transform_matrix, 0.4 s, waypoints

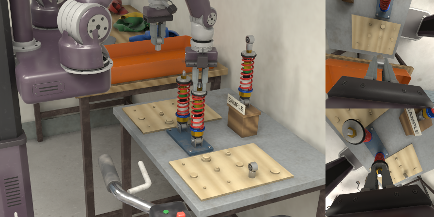R 454 -58 217, -1 1 -100, 93 -37 -1, 16. L 443 245 277, 0 0 -100, -100 1 0, 18. Base. Camera -260 -1369 840, 37 82 -43, 91 -40 1
right matrix: 0.373 0.928 -0.007 0.454 0.928 -0.373 0.005 -0.058 0.002 -0.009 -1.000 0.217; gripper: 0.016
left matrix: -0.010 -1.000 0.003 0.443 -1.000 0.010 -0.002 0.245 0.002 -0.003 -1.000 0.277; gripper: 0.018
base: 0.000 0.000 0.000

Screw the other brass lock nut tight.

right matrix: 0.385 0.923 -0.008 0.454 0.923 -0.385 0.005 -0.059 0.001 -0.009 -1.000 0.213; gripper: 0.000
left matrix: -0.010 -1.000 0.003 0.442 -1.000 0.010 -0.002 0.245 0.002 -0.003 -1.000 0.278; gripper: 0.000
